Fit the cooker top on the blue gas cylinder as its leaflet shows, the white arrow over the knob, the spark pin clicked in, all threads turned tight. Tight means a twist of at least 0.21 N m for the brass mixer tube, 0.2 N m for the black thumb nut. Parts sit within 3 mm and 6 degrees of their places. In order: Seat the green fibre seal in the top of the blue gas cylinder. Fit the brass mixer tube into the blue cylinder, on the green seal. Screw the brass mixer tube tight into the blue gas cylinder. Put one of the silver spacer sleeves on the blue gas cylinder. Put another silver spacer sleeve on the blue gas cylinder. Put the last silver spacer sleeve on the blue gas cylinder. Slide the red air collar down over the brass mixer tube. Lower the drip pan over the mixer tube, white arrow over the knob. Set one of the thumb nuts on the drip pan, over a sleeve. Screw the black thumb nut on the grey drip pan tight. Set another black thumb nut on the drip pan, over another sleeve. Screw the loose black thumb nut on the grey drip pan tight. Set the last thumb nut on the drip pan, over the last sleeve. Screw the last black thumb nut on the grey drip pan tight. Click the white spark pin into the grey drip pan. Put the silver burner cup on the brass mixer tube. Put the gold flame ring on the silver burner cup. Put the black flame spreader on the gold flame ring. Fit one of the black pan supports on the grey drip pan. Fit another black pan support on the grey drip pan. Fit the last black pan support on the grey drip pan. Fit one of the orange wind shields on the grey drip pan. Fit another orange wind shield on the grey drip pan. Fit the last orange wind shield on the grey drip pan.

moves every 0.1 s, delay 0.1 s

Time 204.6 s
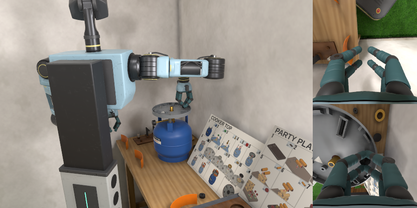C518 R532615601499600500598501518000t519499628i519505631m481502628r481496629e558551529 L424651615500600499406499465012t518514631i519486631m481486631r481514631e375612559

R499499499500576499500
R499499499501575500500e500497501
R498499499501575500500t500522485r500537467
R498499499500575500500
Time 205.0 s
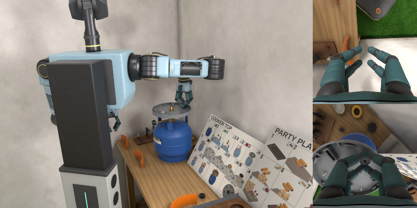C518 R532615601500600500571500430000t519500627i519506631m481500627r481495630e558551529 L424651615500600499406499465012t518514631i519486631m481486631r481514631e375612559

R499499499500576500500
R499500499500576500500i500459462m500468472r500538466
R499500499500576500500
R499500499500576500500
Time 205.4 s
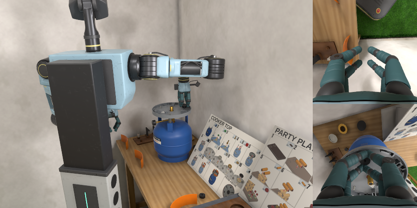C518 R532615601500600500493500400000t519501626i519506631m481499626r481494630e558551529 L424651615500600499406499465012t518514631i519486631m481486631r481514631e375612559

R499500499500576500500
R499500499500576500500r500539465
R499500499500575500500
R499500499500575500500i500458462e500498502
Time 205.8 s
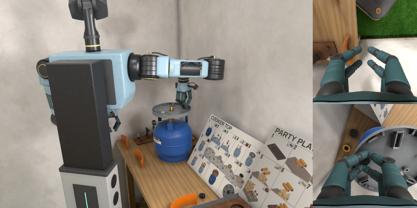C518 R532615601500600500427500432000t519501626i519507632m481499626r481493631e558552529 L424651615500600499406499465012t518514631i519486631m481486631r481514631e375612559

R499500499500576500500m500470474
R499500499500576500500r500541464
R499500499500576500500i500457461
R499500499500563500500
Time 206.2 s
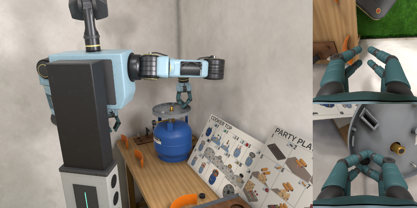C518 R532615601500600500402500522000t519501626i519508632m481499625r481492631e558552530 L424651615500600499406499465012t518514631i519486631m481486631r481514631e375612559

R498499499500540500500
hold
hold
hold
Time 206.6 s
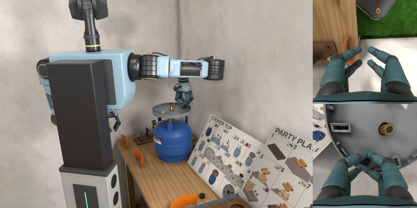C518 R532615601500600499422501562000t519501626i519508632m481499625r481492631e558552530 L424651615500600499406499465012t518514631i519486631m481486631r481514631e375612559

Rt499518488i500460466m500473478r500539468
Rt499519487i500459464m500472476r500540466
Rt499512493i500467476m500480486r500530478
R498497499t499496501i500488491m500499499r500511493
R498495498t499485505i500504499m500515506r500495500
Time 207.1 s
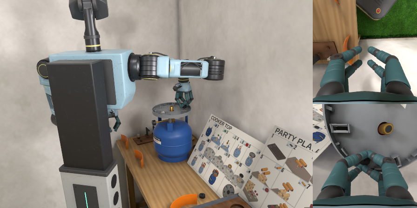C518 R532615601500600499422501563000t519501626i519508632m481498625r481493631e558552530 L425651615500600499406499465012t518514631i519486631m481486631r481514631e375612559

R497492498501496500500t499484505i500506499m500516505r500492500
R497491498501476500500t500488504m500515505r500492501
R498491499500453500500m500510503
R500493500500435500500m500504501
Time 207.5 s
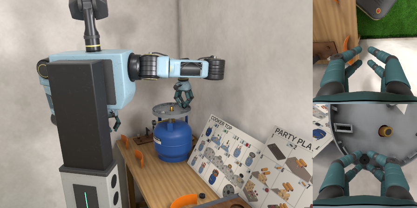C518 R532613601500600500415500552011t518486631i519513631m481513630r481486631e558552529 L424651614500600499406499465012t518514631i519486631m481486631r481514631e375612559

R500496500500428500500
R499498500500425500500
R499499499500425499500m500499500e500496502
R498499499500424499500
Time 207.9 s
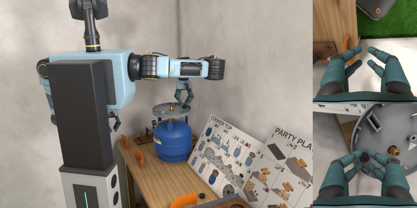C518 R532612601500600500407500464013t519486631i519515631m481515631r481485631e558551529 L424651615500600499406499465012t518514631i519486631m481486631r481514631e375612559

R499499499500425499500
R499499499500424500500
R499499499500425500500
R499499499500424500500
